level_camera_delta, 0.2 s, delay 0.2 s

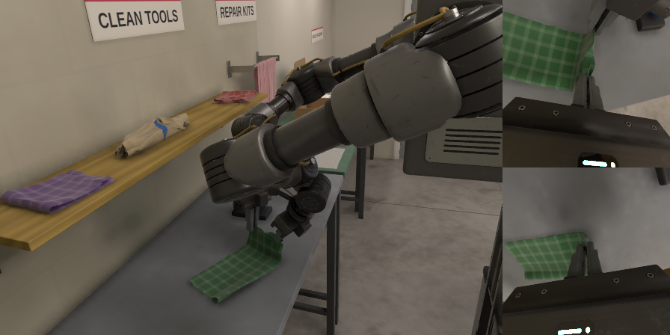R -41 571 937, -10 99 -8, 69 13 71, 6. L 34 567 865, -40 82 41, 71 -2 71, 2. Base. Camera 637, -3 38 92, 100 8 0

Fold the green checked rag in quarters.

R483473482500500504501 L483475481507504499498 B500500500
